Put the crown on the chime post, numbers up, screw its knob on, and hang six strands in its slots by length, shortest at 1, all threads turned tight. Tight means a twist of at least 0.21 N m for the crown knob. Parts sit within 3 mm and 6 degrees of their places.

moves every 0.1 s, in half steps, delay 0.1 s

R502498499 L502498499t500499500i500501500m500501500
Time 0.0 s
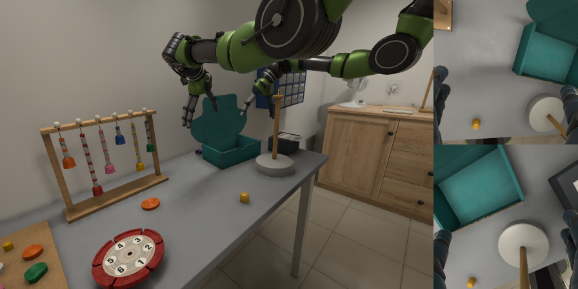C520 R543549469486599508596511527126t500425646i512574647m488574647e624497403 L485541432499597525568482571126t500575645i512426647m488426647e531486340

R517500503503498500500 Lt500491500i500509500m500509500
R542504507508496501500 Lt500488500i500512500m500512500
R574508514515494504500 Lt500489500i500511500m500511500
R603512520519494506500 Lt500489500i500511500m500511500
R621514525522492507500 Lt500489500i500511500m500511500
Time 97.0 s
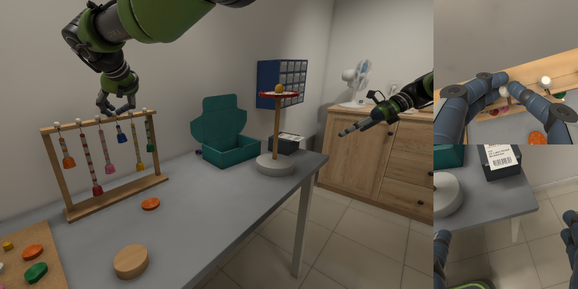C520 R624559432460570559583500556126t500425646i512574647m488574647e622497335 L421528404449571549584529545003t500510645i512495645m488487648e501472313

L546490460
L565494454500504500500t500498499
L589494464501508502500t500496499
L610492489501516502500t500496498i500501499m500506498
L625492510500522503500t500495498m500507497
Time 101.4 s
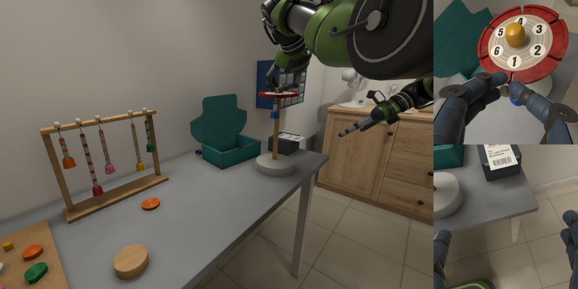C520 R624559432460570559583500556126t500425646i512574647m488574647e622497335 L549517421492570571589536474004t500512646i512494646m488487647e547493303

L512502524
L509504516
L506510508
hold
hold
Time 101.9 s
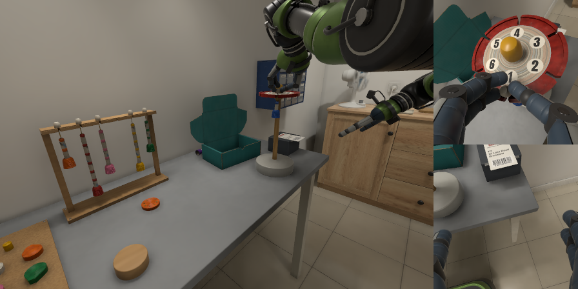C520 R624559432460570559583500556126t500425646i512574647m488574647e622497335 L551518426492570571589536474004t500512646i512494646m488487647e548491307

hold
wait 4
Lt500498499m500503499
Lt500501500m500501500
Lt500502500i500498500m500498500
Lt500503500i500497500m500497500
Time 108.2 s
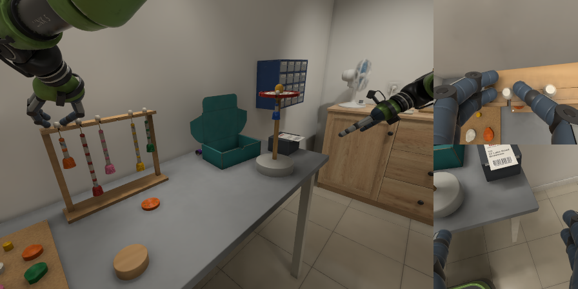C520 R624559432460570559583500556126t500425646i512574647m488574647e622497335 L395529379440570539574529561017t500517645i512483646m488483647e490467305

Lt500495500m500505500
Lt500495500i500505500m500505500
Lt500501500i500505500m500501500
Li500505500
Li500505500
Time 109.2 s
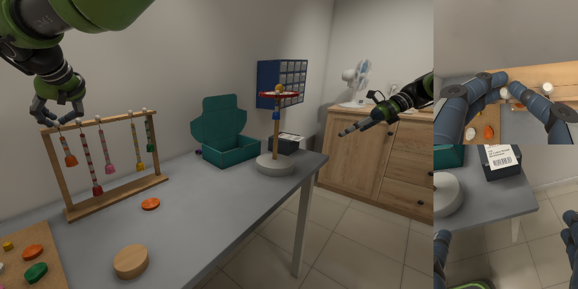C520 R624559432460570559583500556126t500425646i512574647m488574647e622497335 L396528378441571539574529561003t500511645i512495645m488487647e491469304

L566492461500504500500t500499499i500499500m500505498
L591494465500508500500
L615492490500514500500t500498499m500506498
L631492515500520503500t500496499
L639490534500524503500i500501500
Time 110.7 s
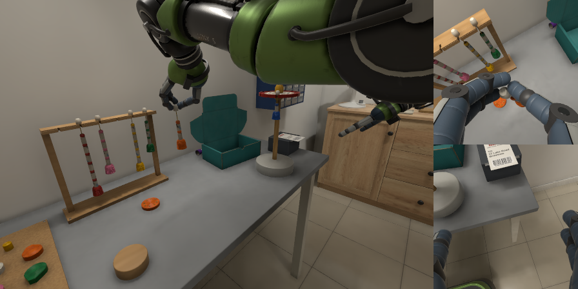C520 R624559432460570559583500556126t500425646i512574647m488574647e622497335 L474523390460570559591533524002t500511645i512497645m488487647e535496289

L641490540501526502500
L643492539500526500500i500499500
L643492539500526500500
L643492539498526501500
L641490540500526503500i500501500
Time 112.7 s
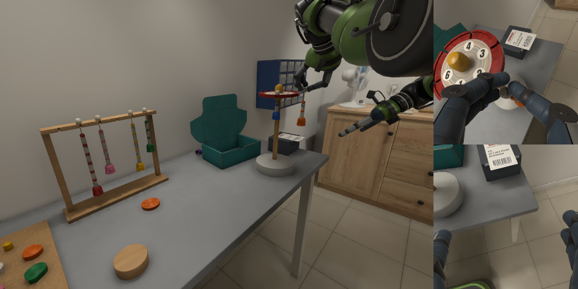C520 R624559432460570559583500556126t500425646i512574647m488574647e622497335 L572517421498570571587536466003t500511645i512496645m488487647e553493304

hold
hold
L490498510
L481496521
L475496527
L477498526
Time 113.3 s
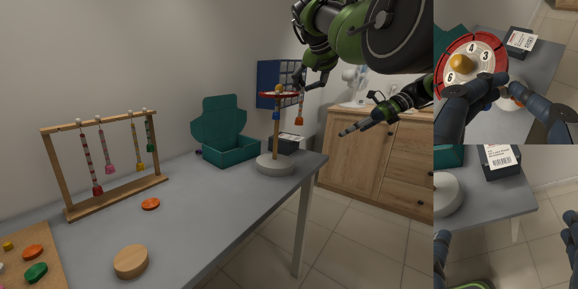C520 R624559432460570559583500556126t500425646i512574647m488574647e622497335 L570517424498570571587536466003t500511645i512495645m488487647e552492305

L480498524
L484500519
L488504514
L492512506
hold
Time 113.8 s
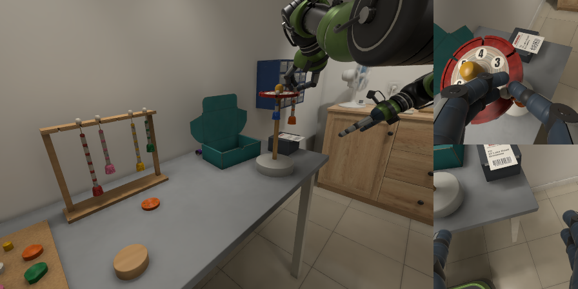C520 R624559432460570559583500556126t500425646i512574647m488574647e622497335 L566518429498570571587536466003t500511645i512495645m488487647e551490310

hold
hold
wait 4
Lt500499500m500503499
Lt500501500m500501500
Lt500502500i500498500m500498500
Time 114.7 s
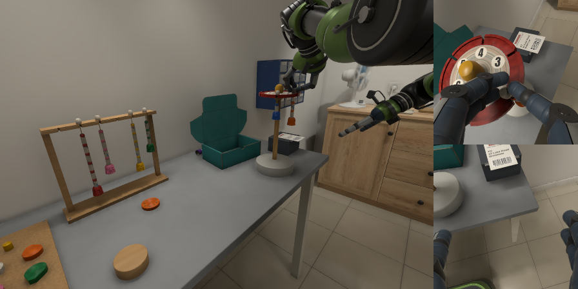C520 R624559432460570559583500556126t500425646i512574647m488574647e622497335 L566519429498570571587536466003t500511645i512495645m488487647e551490310

Lt500503500i500497500m500497500
Lt500505500i500495500m500496499
Lt500507500i500491500m500496499
Lt500508501i500492501m500498499
Lt500509502i500493501
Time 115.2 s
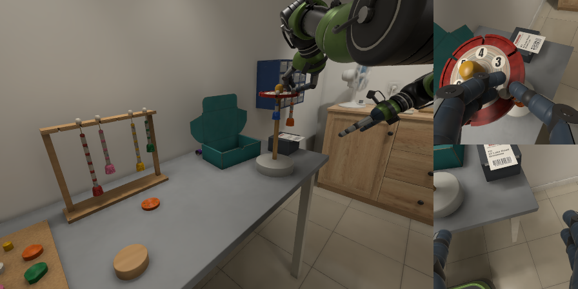C520 R624559432460570559583500556126t500425646i512574647m488574647e622497335 L566519429498570571587536466010t500513644i512490645m488483647e551490310

Lt500508502m500501500
Lt500508502
L502490496t500508502
L502466496t500508503
L489448495500498500500t500507502
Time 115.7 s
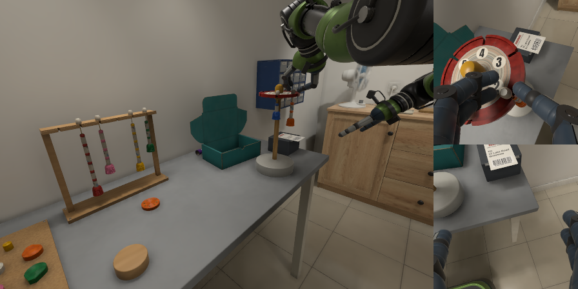C520 R624559432460570559583500556126t500425646i512574647m488574647e622497335 L566518429498570571587536466018t500518645i512484646m488483647e551490310

L466438497500494500500t500499500
L431454492502488499500t500495499
L397478490502484499500t500494499
L373500487502480499500
L363510487500478497500
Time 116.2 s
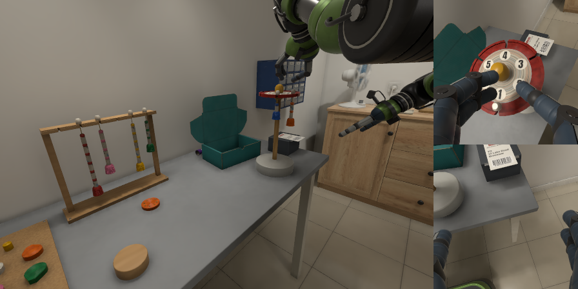C520 R624559432460570559583500556126t500425646i512574647m488574647e622497335 L556509428495570571589536471020t500520646i512483646m488483647e548490311

L360514486500476497500
L360514486500476497500
L360514486502476499500
L360512489502476499500
L359512487502476499500
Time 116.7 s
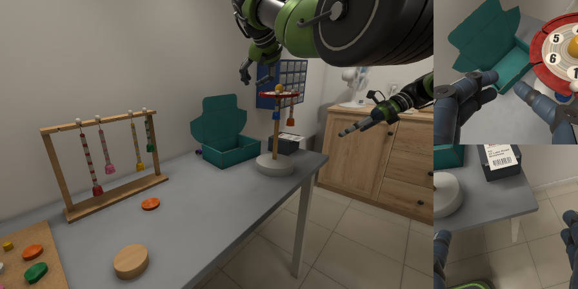C520 R624559432460570559583500556126t500425646i512574647m488574647e622497335 L526512426485570570593534486018t500518646i512483646m488483647e540490309

L359512487502476499500
L360514486500474497500
L360514486500474497500
L361512488502476499500
L360514486502476499500
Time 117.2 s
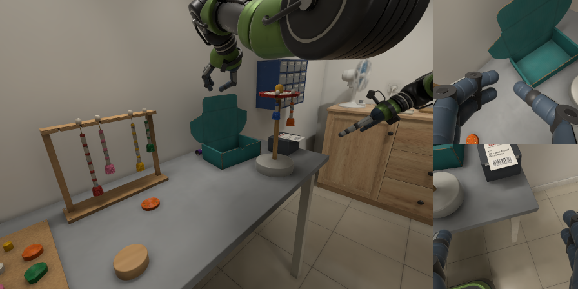C520 R624559432460570559583500556126t500425646i512574647m488574647e622497335 L496515425474570566595532504018t500518646i512483646m488483647e531488311

L360512486502476499500
L360512486500476497500
L361512488500476497500
L360512489500476497500
L363514487502476499500
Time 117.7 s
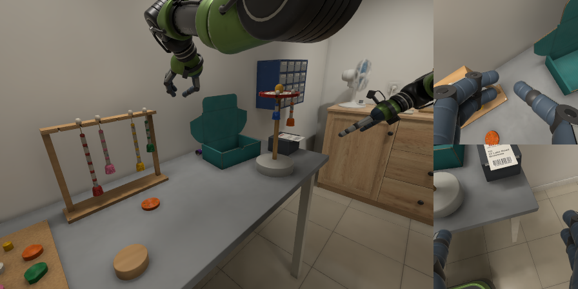C520 R624559432460570559583500556126t500425646i512574647m488574647e622497335 L465518423464570561593530520018t500518646i512483646m488483647e519482315

L369514488502478499500
L394524489500482500500
L433538491500488500500
L468544493
L491540494500496500500
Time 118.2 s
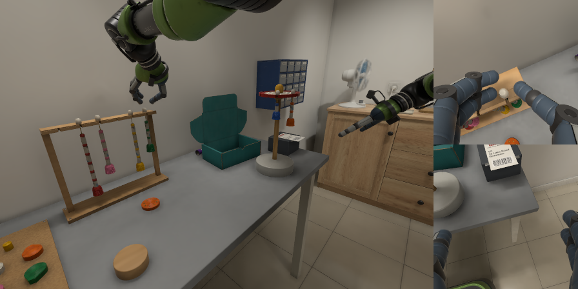C520 R624559432460570559583500556126t500425646i512574647m488574647e622497335 L440523421457571556590529533018t500518646i512483646m488483647e506472320

L499524498
L503512498
hold
hold
hold
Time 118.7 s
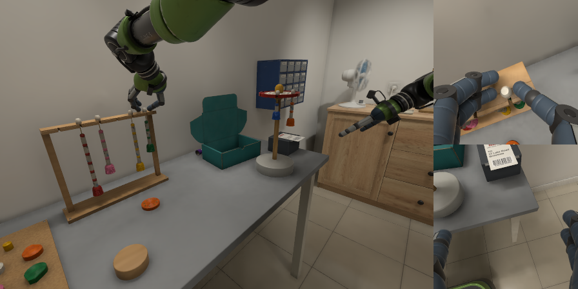C520 R624559432460570559583500556126t500425646i512574647m488574647e622497335 L438529421455570555589529535017t500517645i512483646m488483647e505470321

Lt500502501
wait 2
Lt500496500i500504500m500505500
hold
Lt500495500i500504500m500505500
Lt500496500i500504500m500506499
Lt500501500i500504500m500501499
Li500504500
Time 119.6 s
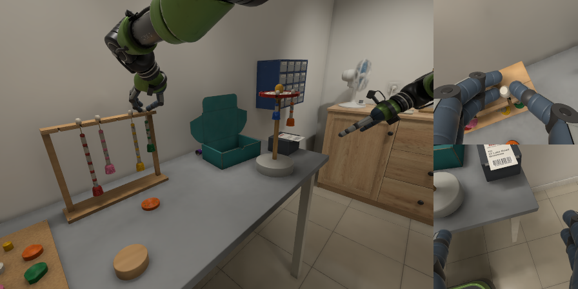C520 R624559432460570559583500556126t500425646i512574647m488574647e622497335 L438529421456571555589529535008t500513645i512488646m488487647e505470321

Li500504500
Li500504500
Li500504500m500500501
Lt500499500i500501500m500502500
Lt500496498i500502498m500505498
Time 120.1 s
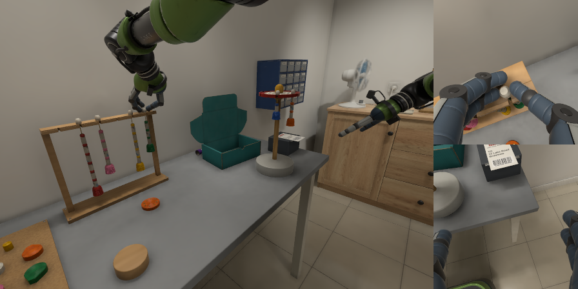C520 R624559432460570559583500556126t500425646i512574647m488574647e622497335 L438529421456571555589529535006t500513645i512494646m488486647e505470321

Lt500495498i500502498
Li500502499m500506498
Lm500506498
hold
hold
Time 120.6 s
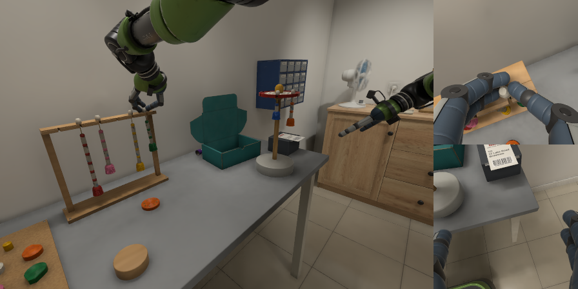C520 R624559432460570559583500556126t500425646i512574647m488574647e622497335 L438529421456571555589529535003t500511644i512496645m488487647e505470321

Lm500507498
hold
L502494496
L505484494
L514480485t500498500m500506498
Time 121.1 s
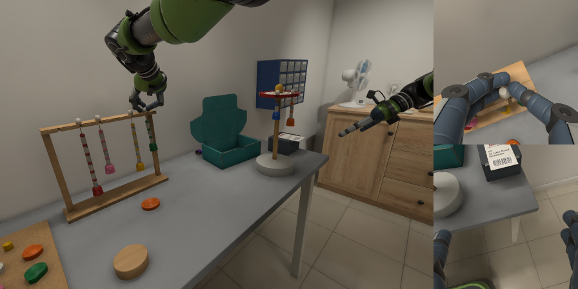C520 R624559432460570559583500556126t500425646i512574647m488574647e622497335 L438529420456571555589529535002t500511644i512496645m488487647e505471321

L526482472t500500501i500498501m500504499
L547488459500502500500
L571494452m500503499
L597492461501506502500t500497499
L619492477501510502500t500496499i500501500m500504499
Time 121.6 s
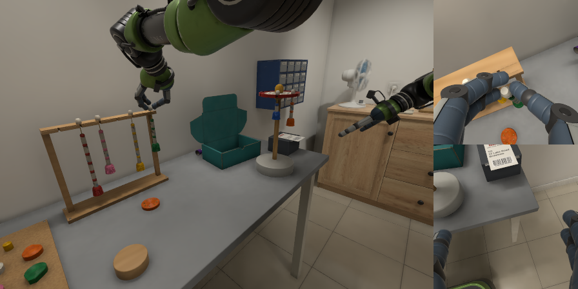C520 R624559432460570559583500556126t500425646i512574647m488574647e622497335 L447526414456571555590529534005t500513645i512495646m488488647e512479314

L632488492500514503500t500496498
L638488501500516503500t500496498i500502499m500505498
L640488504500516503500t500495498
L640490504498516501500i500502499m500507497
L639490502498516501500t500497499i500501500m500506498
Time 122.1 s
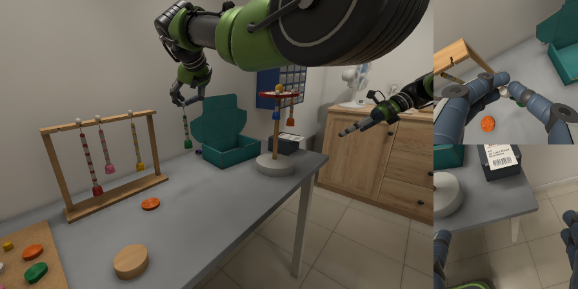C520 R624559432460570559583500556126t500425646i512574647m488574647e622497335 L476524413460570559592531525003t500511645i512496645m488487647e528490304

L639488502498516501500
L639488502501516502500
L640488504501516502500t500499500i500498501m500504499
L640488501501516502500
L639488502498516501500m500504498
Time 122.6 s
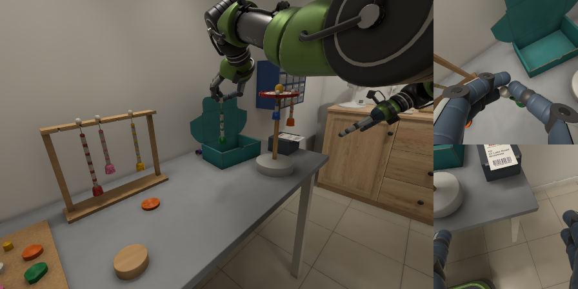C520 R624559432460570559583500556126t500425646i512574647m488574647e622497335 L506522414466570563594532514003t500512645i512496645m488487647e539494298

L639488502498516501500i500499500
L639488502498516501500
L640488504501516502500
L639488502501516502500
L639488502500516500500
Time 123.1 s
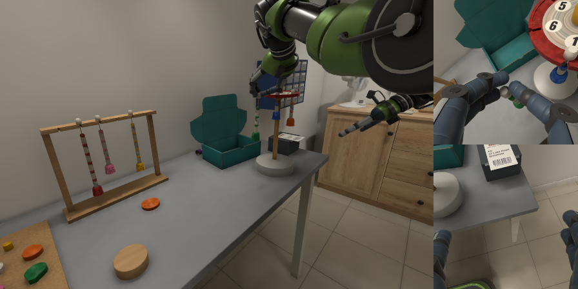C520 R624559432460570559583500556126t500425646i512574647m488574647e622497335 L536520415473570566594534503004t500512645i512495646m488487646e547496294

L639488502498516501500
L639488512498516501500
L633490528500516503500
L623494553501516502500
L608496576500516500500
